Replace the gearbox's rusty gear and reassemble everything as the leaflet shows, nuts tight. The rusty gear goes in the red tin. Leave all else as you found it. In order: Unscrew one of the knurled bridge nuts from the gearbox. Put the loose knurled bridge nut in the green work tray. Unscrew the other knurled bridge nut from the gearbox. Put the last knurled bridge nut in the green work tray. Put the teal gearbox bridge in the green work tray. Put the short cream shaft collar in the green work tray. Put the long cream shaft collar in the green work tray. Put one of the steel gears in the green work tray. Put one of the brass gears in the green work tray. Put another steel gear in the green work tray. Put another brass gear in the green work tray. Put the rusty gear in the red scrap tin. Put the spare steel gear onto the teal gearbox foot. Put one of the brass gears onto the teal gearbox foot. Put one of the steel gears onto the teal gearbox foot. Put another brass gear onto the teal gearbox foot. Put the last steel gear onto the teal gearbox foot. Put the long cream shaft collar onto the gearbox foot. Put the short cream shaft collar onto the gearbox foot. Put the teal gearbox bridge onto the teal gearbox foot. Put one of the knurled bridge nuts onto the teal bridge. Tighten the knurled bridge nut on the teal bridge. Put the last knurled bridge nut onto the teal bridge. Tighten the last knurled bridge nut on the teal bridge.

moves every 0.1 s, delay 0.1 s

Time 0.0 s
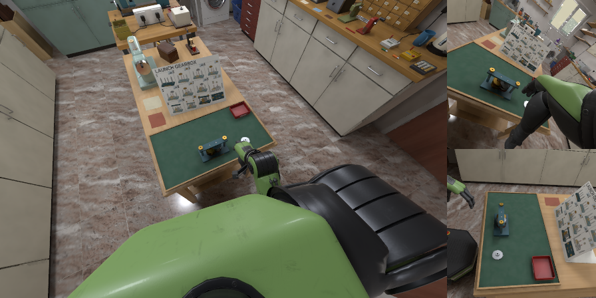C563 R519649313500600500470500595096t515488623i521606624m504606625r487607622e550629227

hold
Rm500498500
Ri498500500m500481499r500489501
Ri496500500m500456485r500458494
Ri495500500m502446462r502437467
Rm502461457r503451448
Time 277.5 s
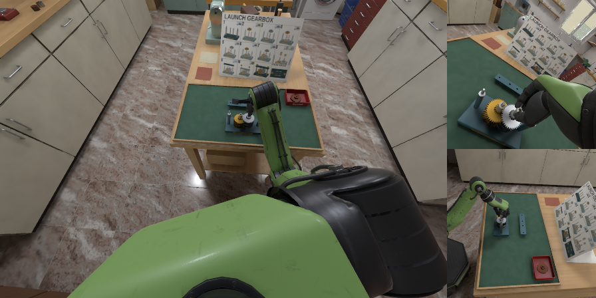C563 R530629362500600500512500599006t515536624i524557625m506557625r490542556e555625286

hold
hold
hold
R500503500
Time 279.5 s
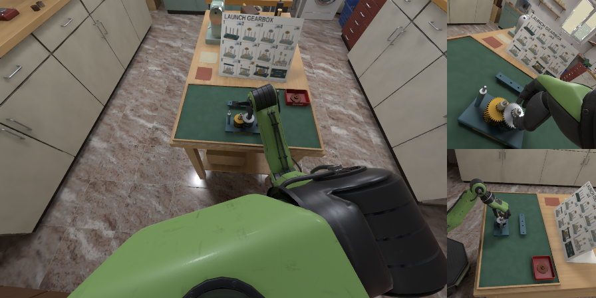C563 R530630362500600500512500599030t515524624i524570626m506569625r490540566e555626284

R499481512500501500500
R498484526m500502500
R497492543
R496498555500499500500
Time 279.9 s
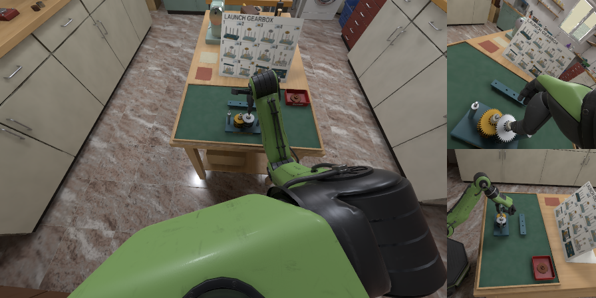C563 R529623369500600500513500599047t515516624i524578626m506577625r490540566e552622292

R496503559500498500500
R496509555501498500500
R497526539501498500500
R499541521501497500500
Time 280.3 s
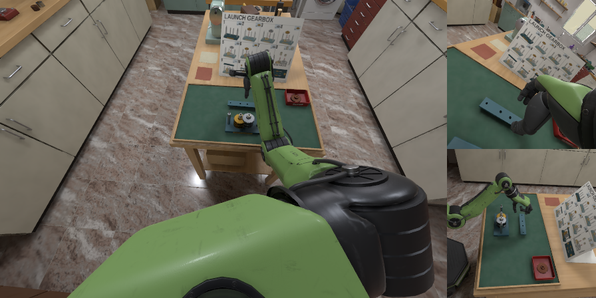C563 R527626392500600499511501599047t515516624i524578626m506578625r490540566e546613306

R500542507
R501532501
R500518499
hold
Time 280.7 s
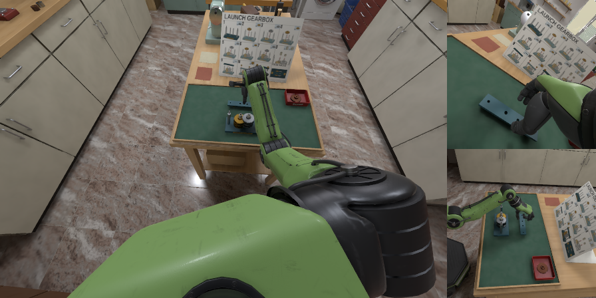C563 R527641396500600500508500600047t515516624i524578626m506578625r490540566e545615305

hold
hold
hold
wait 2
R500515500500499500500
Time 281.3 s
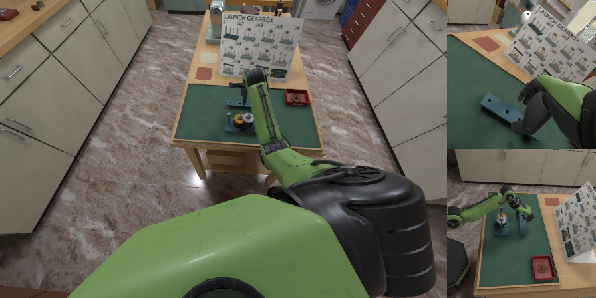C563 R527642396500600500508500600047t515516624i524578626m506578625r490540566e546615304

R501529500500498500500
R500528500
R500516500t500505500i499495500m500496500
R500507500t500506500i499494500m500495500
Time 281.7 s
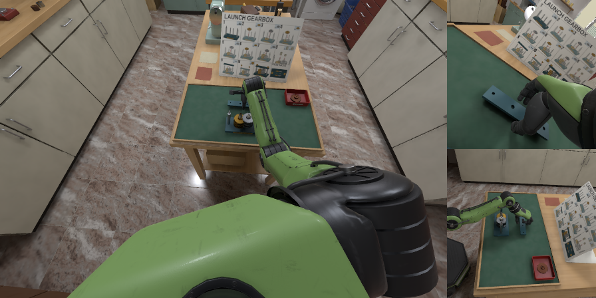C563 R527651396500600500507500600047t515516624i524578626m506577625r490540566e545617302

Ri500494500m500495500
Rt500504500i500494500m500495500
Rt500504500i500494500m500495500
Rt500504500i500499500m500495500
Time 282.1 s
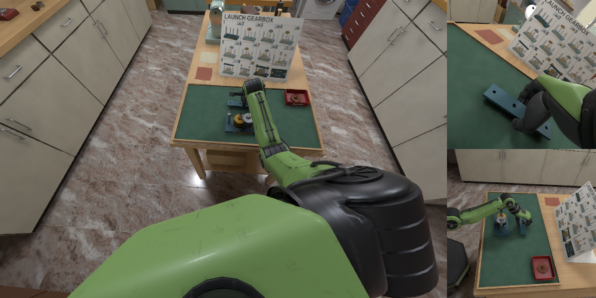C563 R527652396500600500507500600033t515522624i524570626m506570625r490540566e546617302

Rt500499500m500495500
Rt500505499i500495499m500498499
Rt501515496i499490497m500494497r500500498
Rt502525493i498487496m500491495r500500497
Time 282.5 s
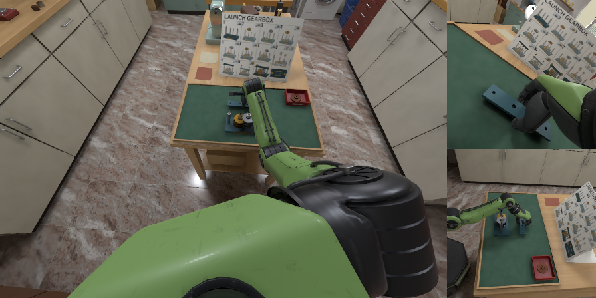C563 R527652396500600500507500600031t515522624i524568626m506568625r490540566e546617302

Rt502525493i498487497m500490496r500500497
Rr500500497
R500496500m499490497r500500497
R500491500i499487496r500500497
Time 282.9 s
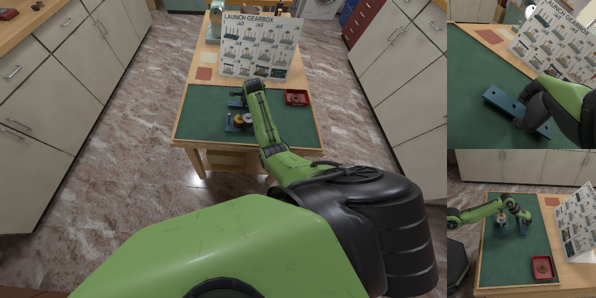C563 R527652396500600500507500600029t515524624i524567626m507568625r490540562e546617301

R500481500m499489496r500501497
R500471500500501500500
R500459500500502500500r500501498
R499452498500502500500
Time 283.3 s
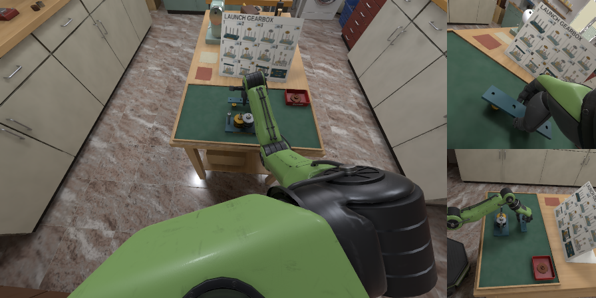C563 R527643396500600500508500600028t515524624i524567626m506567625r490541558e546616303

R499454487r500501498
R498463473500501500500
R498479457
R497492449499499500500
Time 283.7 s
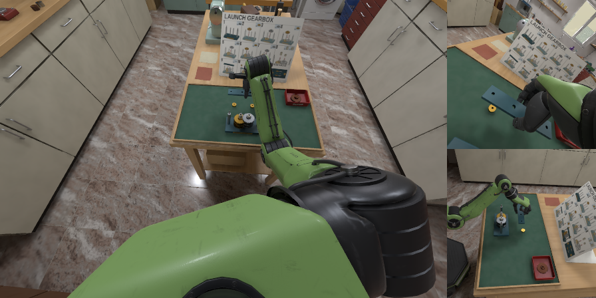C563 R527625388500600501510499599028t515524624i524567625m506567625r490542556e546614305

R497500455
R497501468499498500500t504525492r500501500
R498501484
R499501494
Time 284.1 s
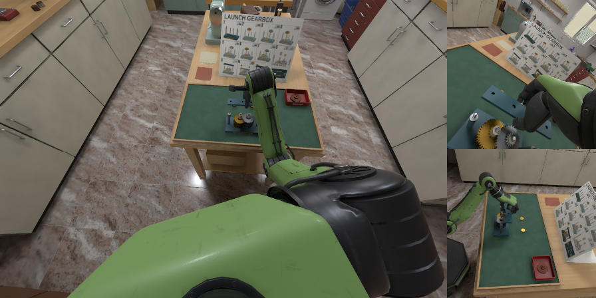C563 R526625372500600501508499600028t515524624i524567625m506567625r490543556e549621295

hold
hold
hold
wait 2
R498501491500498500500
